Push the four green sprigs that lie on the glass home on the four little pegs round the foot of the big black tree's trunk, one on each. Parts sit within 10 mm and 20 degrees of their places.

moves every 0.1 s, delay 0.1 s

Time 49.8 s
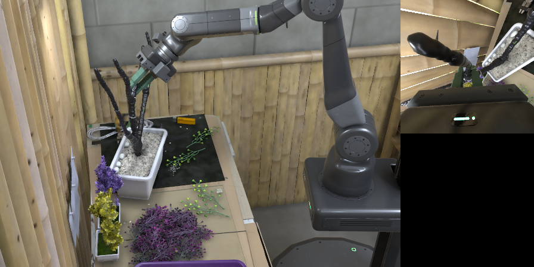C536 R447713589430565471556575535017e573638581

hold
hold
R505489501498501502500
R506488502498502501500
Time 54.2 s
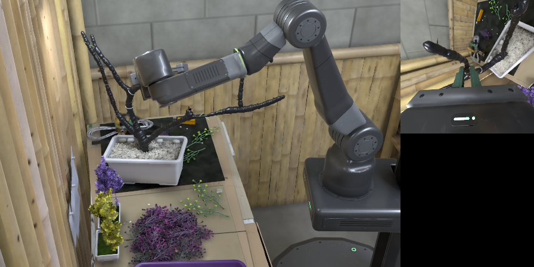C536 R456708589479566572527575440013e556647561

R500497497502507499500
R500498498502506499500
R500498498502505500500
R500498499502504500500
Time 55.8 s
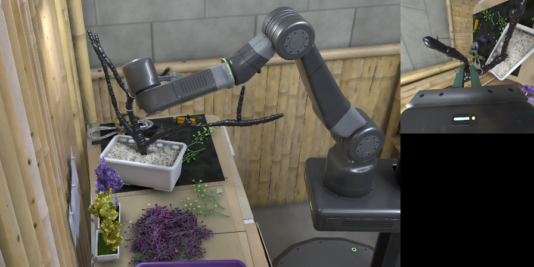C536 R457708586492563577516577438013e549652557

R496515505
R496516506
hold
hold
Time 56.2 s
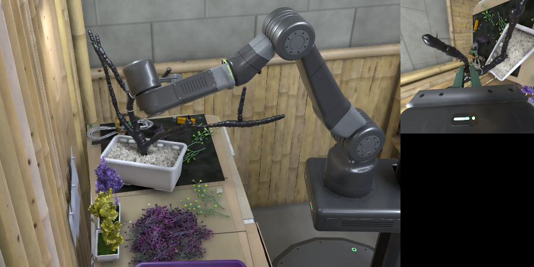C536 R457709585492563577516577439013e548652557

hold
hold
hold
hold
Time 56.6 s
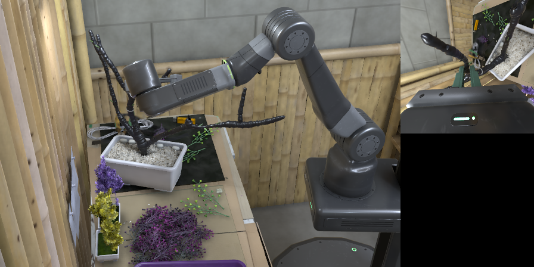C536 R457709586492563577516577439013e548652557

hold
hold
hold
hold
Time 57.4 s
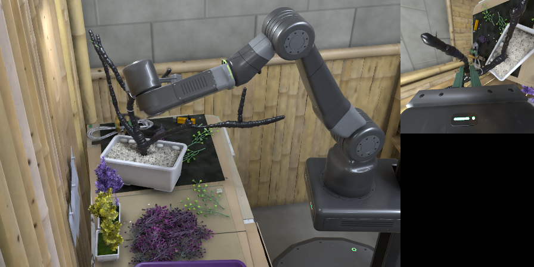C536 R457709586492563577516577439013e548652557

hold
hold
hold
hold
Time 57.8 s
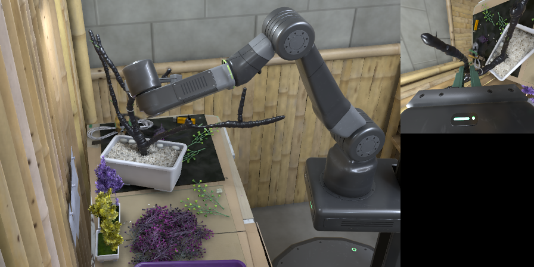C536 R457709586492563577516577439013e548652557

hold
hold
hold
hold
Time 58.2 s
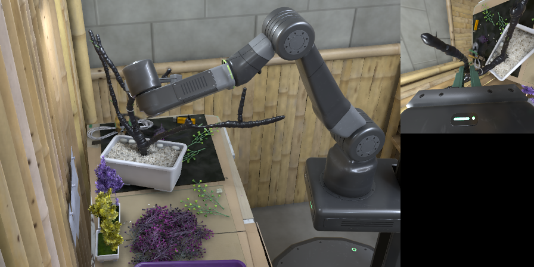C536 R457709586492563577516577439013e548652557

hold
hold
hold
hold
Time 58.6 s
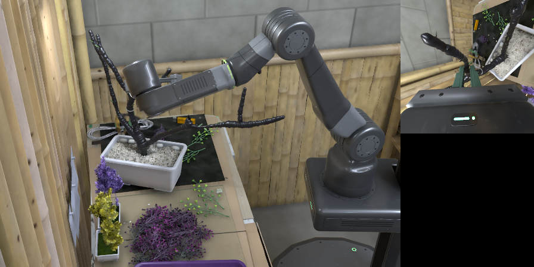C536 R457709586492563577516577439013e548652557

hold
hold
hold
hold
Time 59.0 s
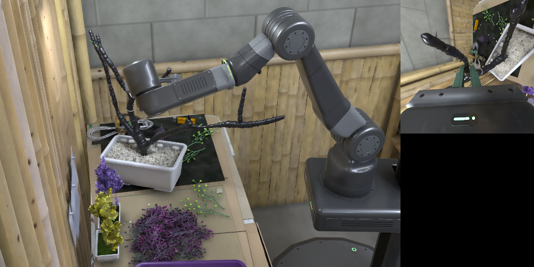C536 R457709586492563577516577439013e548652557

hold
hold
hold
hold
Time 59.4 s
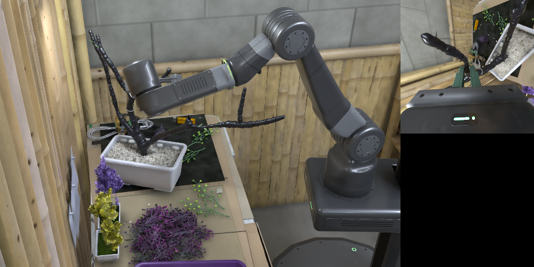C536 R457709586492563577516577439013e548652557

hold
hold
R496513505
hold
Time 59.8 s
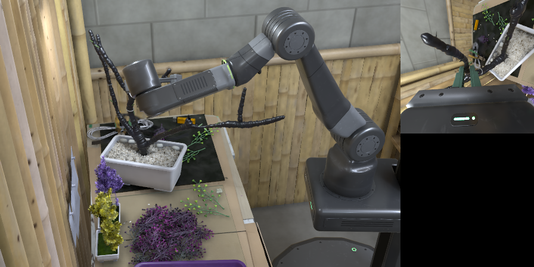C536 R457709586492563577516577439013e548652557

hold
hold
hold
hold
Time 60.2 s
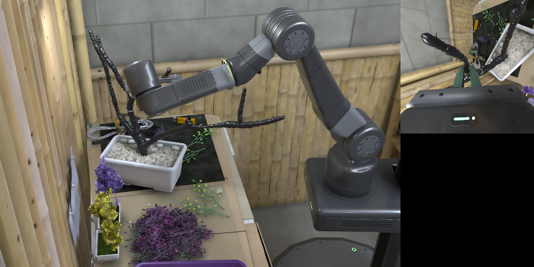C536 R457709585492563577516577439013e548652557

hold
hold
hold
hold
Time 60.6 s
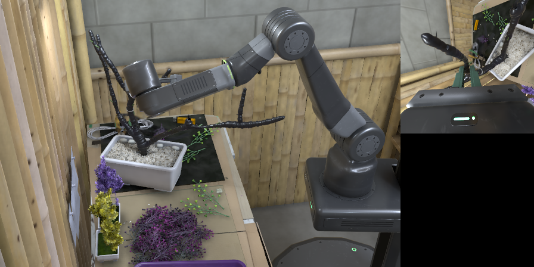C536 R457709585492563577516577439013e548652557

hold
hold
hold
hold
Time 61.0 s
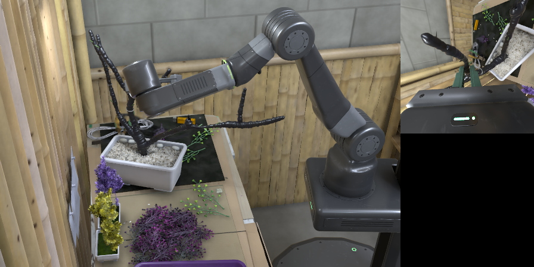C536 R457709585492563577516577439013e548652557

hold
hold
hold
hold
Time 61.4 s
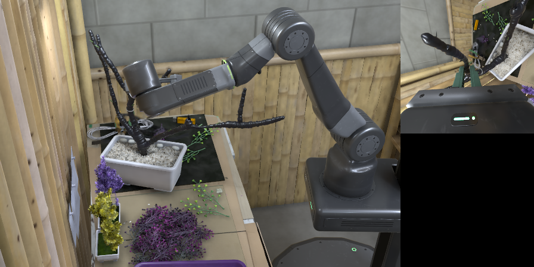C536 R457709585492563577516577439013e548652557

R497513505
R498513505
R499513504
R500511503
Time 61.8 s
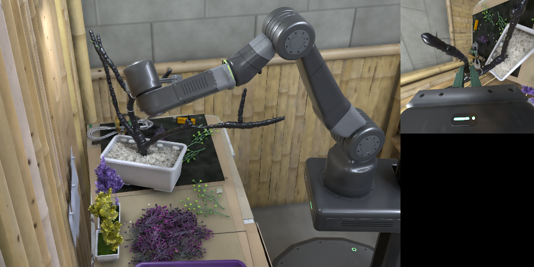C536 R457710585492563577516577439013e549652557

R502507501
R506506499
R507506498
R509506498
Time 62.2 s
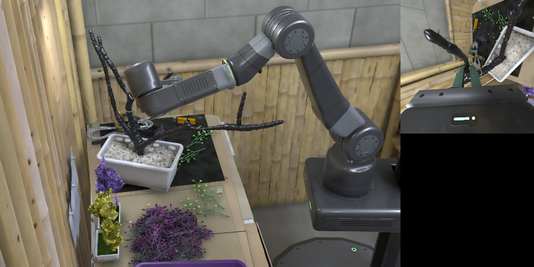C536 R457711586491563577515578439013e549651557

R509506498
R508507498
R508507498
hold
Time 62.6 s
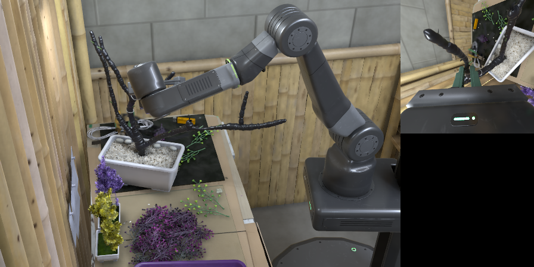C536 R459711585490563577516577439013e551650557

R505506498
R506506498
hold
hold
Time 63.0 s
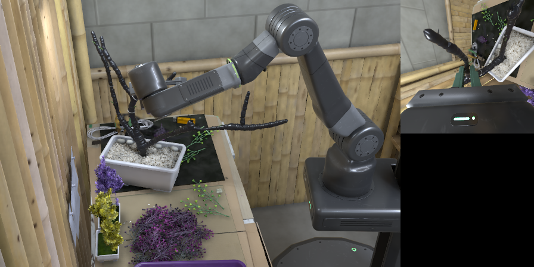C536 R459711585490563577516578439013e552650557

hold
hold
hold
hold
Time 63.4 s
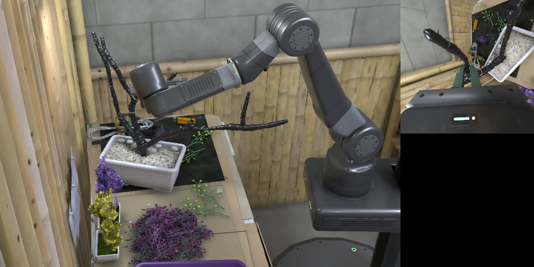C536 R460711585490563577516578439013e552650557

hold
hold
hold
hold
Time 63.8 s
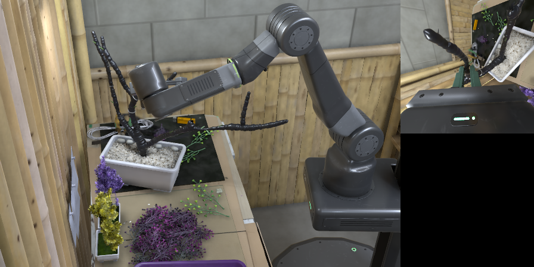C536 R460711585490563577516578439013e552650557

R503506499
R502514502498501497537
hold
hold
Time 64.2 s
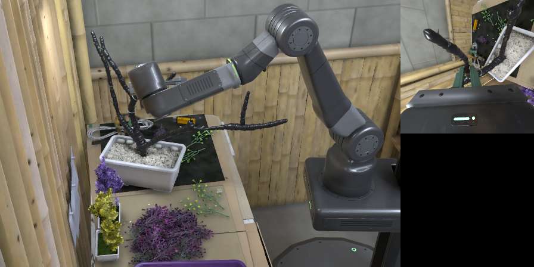C536 R459711585490563577516577439013e551650557

hold
hold
R502508502499500499500
hold
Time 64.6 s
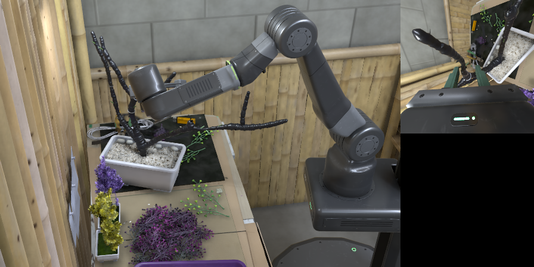C536 R460713585491563577516577438038e551651557

R502501500
R501500499
R501497496
R502493492
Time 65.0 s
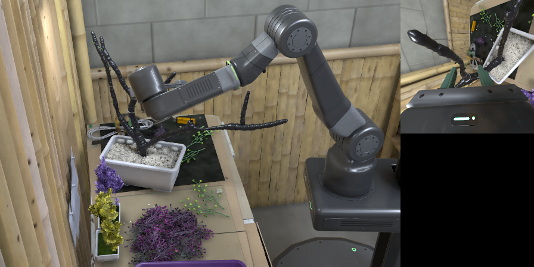C536 R460714585491564577517577438050e551651557

R503489488
R503488486
R503489488
R502492491
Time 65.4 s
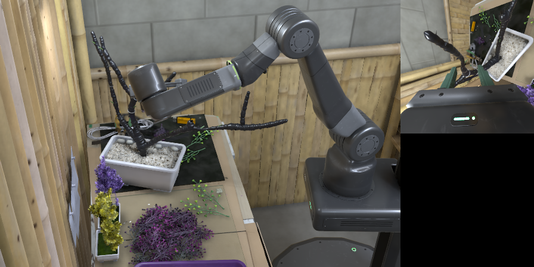C536 R460710580491564576517577438050e552650555

hold
R501499499
hold
hold
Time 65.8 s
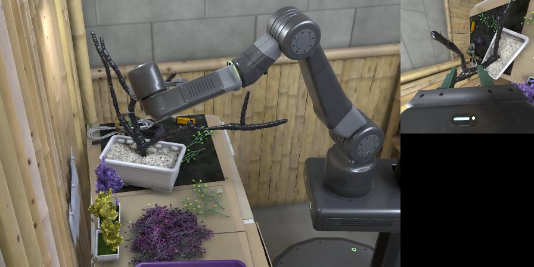C536 R461708578492564576517576438050e552651554

R501499501
hold
R501499502
hold
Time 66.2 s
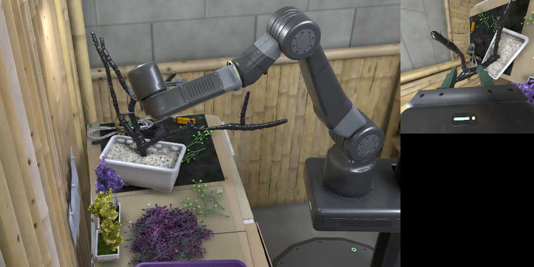C536 R461708578492564576517577438050e552651554

hold
hold
hold
hold
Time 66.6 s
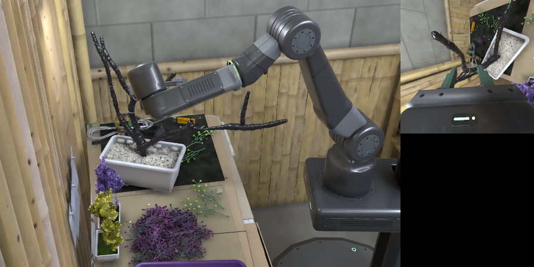C536 R461708578492564576517577438050e552650554

hold
hold
hold
hold
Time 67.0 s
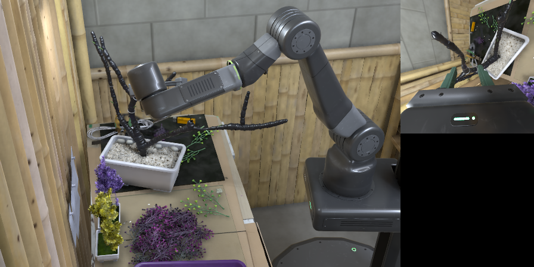C536 R461708578492564576517577438050e552650554

hold
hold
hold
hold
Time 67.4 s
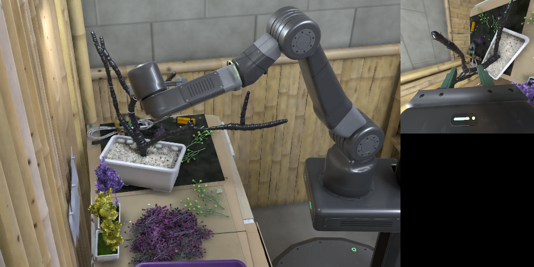C536 R461708578492564576517577438050e552650554

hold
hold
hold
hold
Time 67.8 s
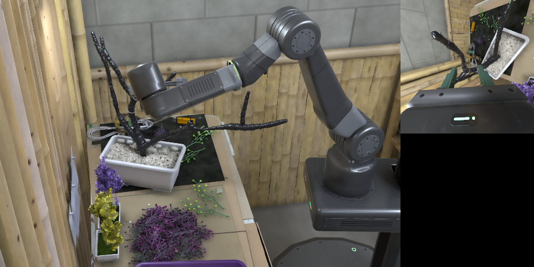C536 R461708578492564576517577438050e552650554

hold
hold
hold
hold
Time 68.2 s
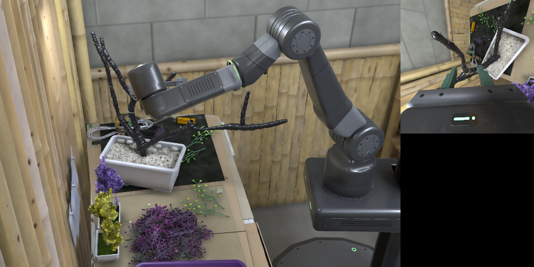C536 R461708578492564576517577438050e552650554

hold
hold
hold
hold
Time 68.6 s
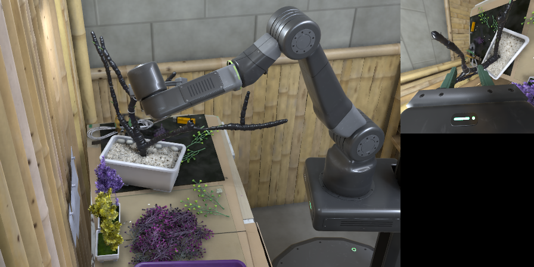C536 R461708578492564576517577438050e552650554

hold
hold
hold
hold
